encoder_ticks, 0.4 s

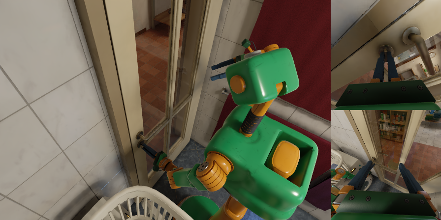R joints 40 84 39 130 -59 95 37, 283 -204 1349, 74 43 -52, 42 -90 -14, 80. L joints 33 6 -119 41 -53 -76 30, 458 84 913, 100 -6 -4, 1 -50 87, 8. Torso joints 933. Camera 50 474 1894, 38 -53 -76, -79 -61 3
2509,2999,2489,3530,1374,3135,2466,80,2424,2111,697,2514,1450,1184,2390,8,933

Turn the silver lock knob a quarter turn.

2507,3003,2485,3527,1373,3129,2463,80,2452,2111,642,2549,1517,1163,2180,0,932
